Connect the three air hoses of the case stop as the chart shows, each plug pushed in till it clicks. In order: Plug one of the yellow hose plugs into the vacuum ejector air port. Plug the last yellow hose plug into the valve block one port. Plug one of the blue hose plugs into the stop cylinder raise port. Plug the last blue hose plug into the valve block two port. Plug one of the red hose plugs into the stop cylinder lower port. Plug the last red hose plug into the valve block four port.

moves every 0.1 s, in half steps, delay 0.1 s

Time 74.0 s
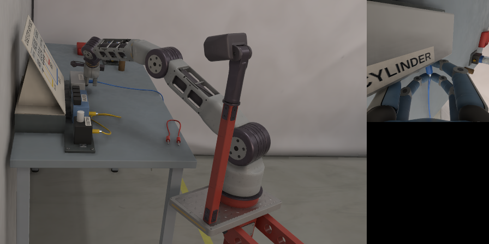C522 R416673770489576563490436576008t519488646i518513646m482513647r482496647e495615671

R499498498t500495501i500504501m500504500r500488500
R510500502501498497500t500494501i500505501m500505500r500487500
R525500506499496494500t500495500i500506501m500506500r500488500
R539500513500496491500i500503500r500494500
R543500513502496490500t500500499m500501500r500499500
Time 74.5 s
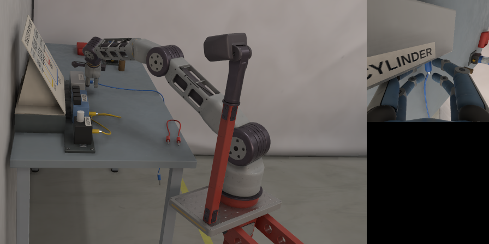C522 R419673771489577563487436576020t519481647i518518647m482517646r482482646e498611671

R537502509502496490500t500501500
R527500507
R513500505r500501500
R505500502499500498500
hold
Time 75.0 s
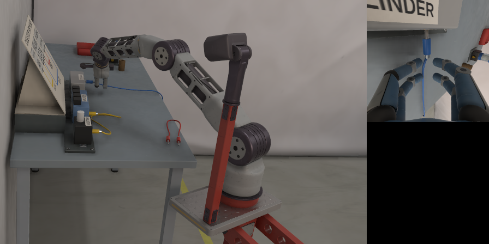C522 R426673774492576564482436574020t519482646i518518646m482518646r482482646e501607672

hold
hold
R498500501t500503500i500497500m500497500r500503500
Rt500505500i500496500m500495500r500505500
Ri500496500
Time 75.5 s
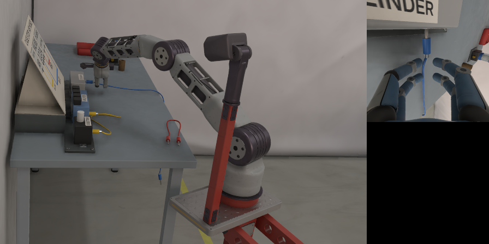C522 R427673774493576564482436575019t519483646i518518646m482517646r482482646e501607672

Rt500505500i500495500m500495500r500505500
Rt500505500i500495500m500495500r500505500
Rt500506500i500495500m500495500r500505500
Rt500506499i500495500m500495500r500505500
Rt500507499i500495500m500495500r500505500
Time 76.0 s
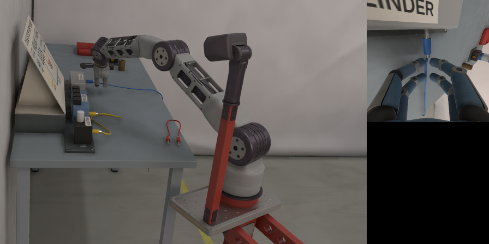C522 R427673774493577564482436575006t518488647i518511646m482510647r482489647e501608672

Rt500507499i500495500m500495500r500505500
Rt500502499i500495500m500495500r500506500
R498500501i500494499m500494499r500506499
R496500500i500493499m500494499r500507499
R489500496t500510496i500492496m500491495r500510495
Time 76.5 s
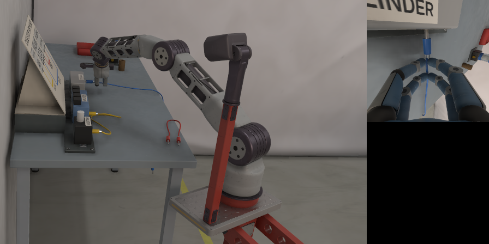C522 R426673774492576564482436575002t518488648i518507647m482506648r482493648e501608672

R483500492t500521490i500478487m500476486r500525486
R475502489t501530483i500466476m500464475r500537474
R471500489t501532480i500462471m500461471r500539470
R467500486t500531481i500462472
R463500486i500463473m500462472
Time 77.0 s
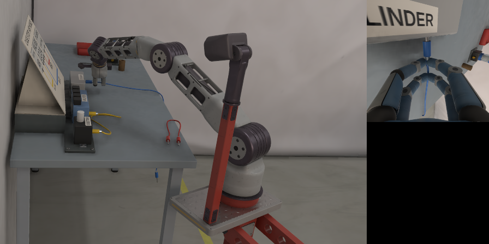C522 R424673773494577564482436575000t518490647i518505646m482504647r482495647e498611672

R468502488r500538471
hold
hold
R481500493
R483500492
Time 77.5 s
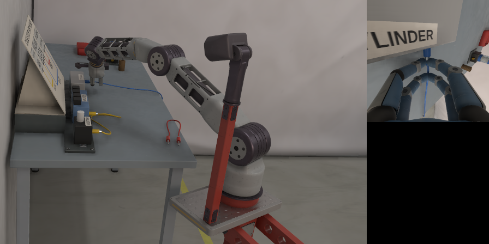C522 R422673772494577564482436575000t518490647i518505646m482505647r482495647e497613672

R483502492
R483502492
hold
hold
hold
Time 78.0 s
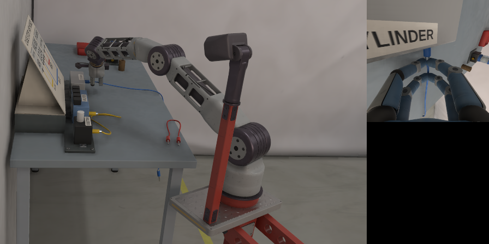C522 R422673772494577564482436575000t518490647i518505646m482505647r482495647e497612672

hold
hold
hold
hold
hold
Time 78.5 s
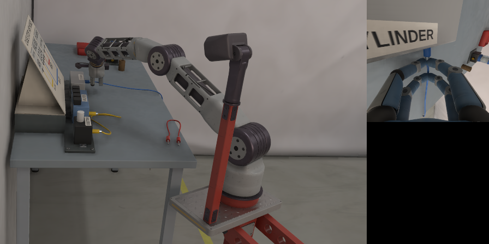C522 R422673772494577564482436575000t518490647i518505646m482505647r482495647e497612672

hold
hold
hold
hold
hold
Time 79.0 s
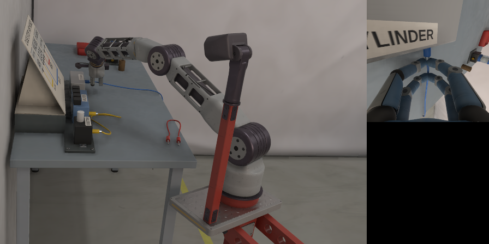C522 R422673772494577564482436575000t518490647i518505646m482505647r482495647e497612672

hold
hold
hold
hold
hold
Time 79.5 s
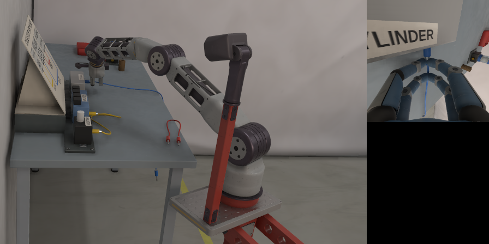C522 R422673772494577564482436575000t518490647i518505646m482505647r482495647e497612672

hold
hold
hold
hold
hold
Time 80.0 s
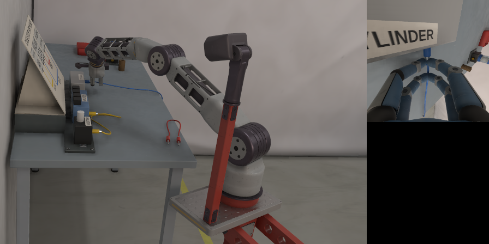C522 R422673772494577564482436575000t518490647i518505646m482505647r482495647e497612672

hold
hold
hold
hold
hold
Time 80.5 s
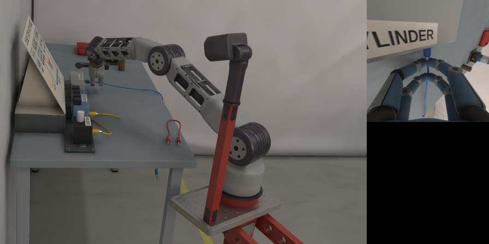C522 R422673772494577564482436575000t518491647i518505646m482505647r482495647e497612672

hold
hold
hold
hold
hold
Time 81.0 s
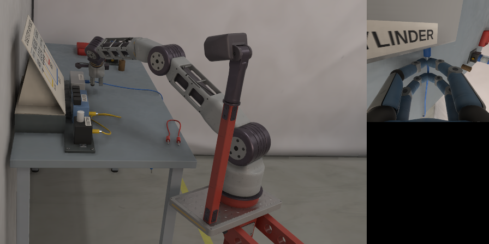C522 R422673772494577564482436575000t518491647i518505646m482505647r482495647e497612672

hold
hold
hold
hold
hold
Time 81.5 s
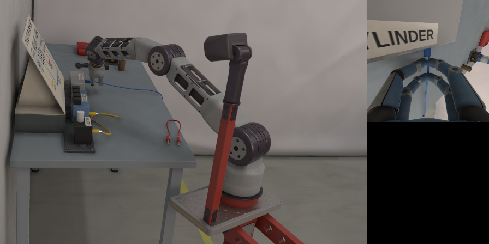C522 R422673772494577564482436575000t518491647i518505646m482505647r482495647e497612672

hold
hold
hold
hold
hold
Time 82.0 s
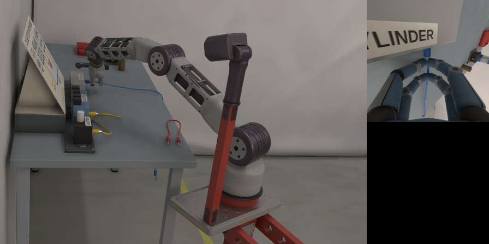C522 R422673772494577564482436575000t518491647i518505646m482505647r482495647e497612672

hold
hold
hold
hold
hold
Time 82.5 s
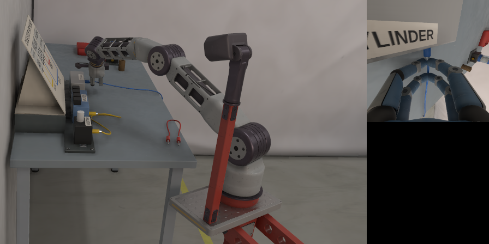C522 R422673772494577564482436575000t518491647i518505646m482505647r482495647e497612672

hold
hold
hold
hold
hold
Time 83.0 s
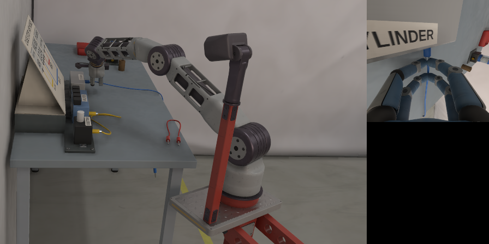C522 R422673772494577564482436575000t518491647i518505646m482505647r482495647e497612672

hold
hold
hold
hold
hold
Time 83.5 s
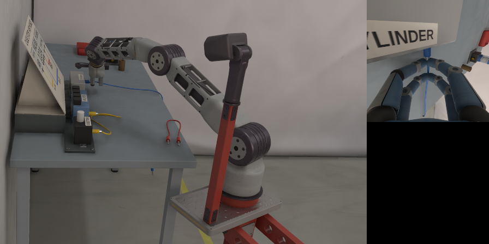C522 R422673772494577564482436575000t518491647i518505646m482505647r482495647e497612672

hold
hold
hold
hold
hold
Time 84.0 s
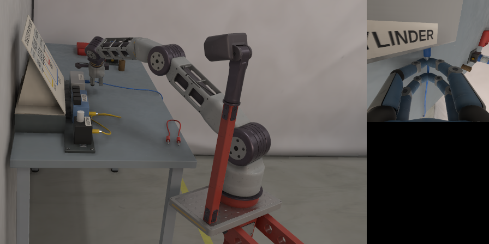C522 R422673772494577564482436575000t518491647i518505646m482505647r482495647e497612672

hold
hold
hold
hold
hold
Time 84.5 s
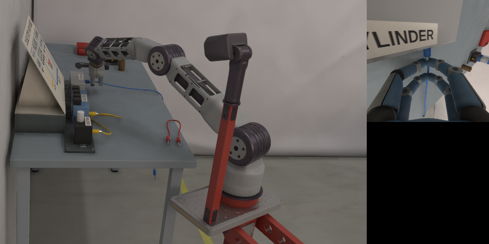C522 R422673772494577564482436575000t518491647i518505646m482505647r482495647e497612672

hold
hold
hold
hold
hold
